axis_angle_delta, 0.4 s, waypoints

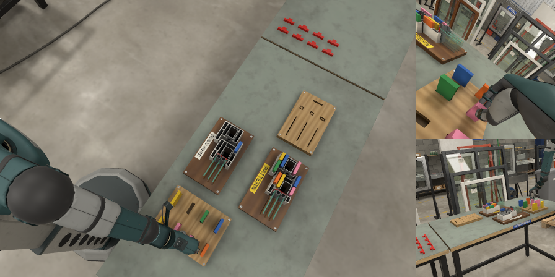R 162 -549 937, 11 0 -99, 0 -100 0, 9, tips 15 33 124, 21 58 126, 4 57 126. Base. Camera 193 -582 1960, 29 16 -94, 53 -85 2

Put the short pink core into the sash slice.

position: 0.0 0.0 0.0; rotation: 0.61 -0.80 0.02 0.5; gripper: 0.0; thumb: 0.1 0.9 -0.2; index: 0.0 -0.6 -0.1; middle: 0.0 -0.4 -0.1
base: -0.1 0.0 0.0
